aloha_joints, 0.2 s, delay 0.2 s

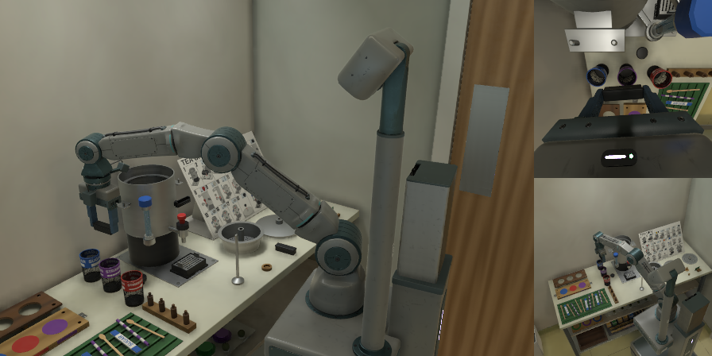R joints -15 44 1 54 -1 81 111, 683 169 196, 0 0 -100, -100 9 0, 69. Torso joints 420. Base. Camera -273 1097 842, 41 -83 -38, -90 -44 -1
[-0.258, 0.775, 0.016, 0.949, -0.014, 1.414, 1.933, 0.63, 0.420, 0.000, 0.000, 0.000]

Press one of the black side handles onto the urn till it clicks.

[-0.169, 0.787, -0.010, 0.757, 0.003, 1.600, 1.900, 0.54, 0.420, 0.000, 0.000, 0.000]
